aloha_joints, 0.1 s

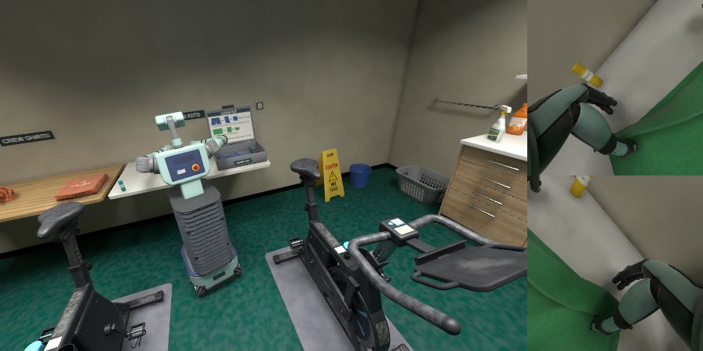R joints 80 58 -71 97 65 -83 104, 641 -216 25, 8 -3 -100, 97 -24 8, 61, tips 13 2 105, 17 78 106, 3 74 105. L joints 87 21 -62 58 61 -68 66, 700 -24 25, 8 -3 -100, -97 24 -8, 59, tips 13 -7 104, 18 -83 106, 3 -74 105. Torso joints 162. Base. Camera -1475 214 822, 78 -43 -46, -52 -85 -8
[1.517, 0.358, -1.086, 1.016, 1.073, -1.192, 1.157, 0.73, 0.013, -0.007, 0.104, 0.018, -0.083, 0.106, 0.003, -0.074, 0.105, 1.391, 1.019, -1.233, 1.686, 1.132, -1.452, 1.812, 0.76, 0.013, 0.002, 0.105, 0.017, 0.078, 0.106, 0.003, 0.074, 0.105, 0.162, 0.000, 0.000, 0.000]

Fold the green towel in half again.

[1.519, 0.357, -1.082, 1.013, 1.097, -1.209, 1.151, 0.67, 0.013, -0.012, 0.104, 0.018, -0.087, 0.105, 0.003, -0.069, 0.105, 1.392, 1.019, -1.231, 1.681, 1.155, -1.452, 1.803, 0.68, 0.013, 0.005, 0.105, 0.017, 0.076, 0.106, 0.003, 0.069, 0.105, 0.162, 0.000, 0.000, 0.000]
